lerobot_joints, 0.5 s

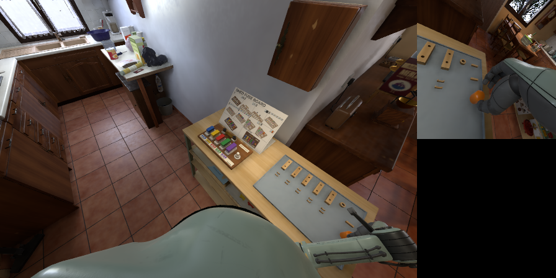R joints 65 23 99 4 -85 -6, 374 -550 906, 0 0 -100, 53 -85 0, 47, tips 19 23 148, 31 89 150, 8 89 150, -14 49 80. Torso joints 637. Base. Camera 103 24 1614, 62 21 -76, 32 -95 0
{"j1.pos": 64.9, "j2.pos": 22.6, "j3.pos": 98.8, "j4.pos": 4.1, "j5.pos": -84.5, "j6.pos": -6.3, "grip.pos": 41, "thumb_x.pos": 19.2, "thumb_y.pos": 23.3, "thumb_z.pos": 148.5, "index_x.pos": 30.5, "index_y.pos": 89.1, "index_z.pos": 150.0, "middle_x.pos": 8.4, "middle_y.pos": 89.4, "middle_z.pos": 150.2, "ring_x.pos": -13.7, "ring_y.pos": 48.7, "ring_z.pos": 79.9, "t1.pos": 637.5, "forward.pos": 0.0, "left.pos": 0.0, "turn_left.pos": 0.0}

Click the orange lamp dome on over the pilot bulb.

{"j1.pos": 64.9, "j2.pos": 20.5, "j3.pos": 95.5, "j4.pos": 4.1, "j5.pos": -79.2, "j6.pos": -6.6, "grip.pos": 41, "thumb_x.pos": 18.9, "thumb_y.pos": 23.7, "thumb_z.pos": 148.4, "index_x.pos": 30.5, "index_y.pos": 89.2, "index_z.pos": 150.0, "middle_x.pos": 8.3, "middle_y.pos": 89.2, "middle_z.pos": 150.1, "ring_x.pos": -13.8, "ring_y.pos": 49.1, "ring_z.pos": 79.3, "t1.pos": 637.5, "forward.pos": 0.0, "left.pos": 0.0, "turn_left.pos": 0.0}
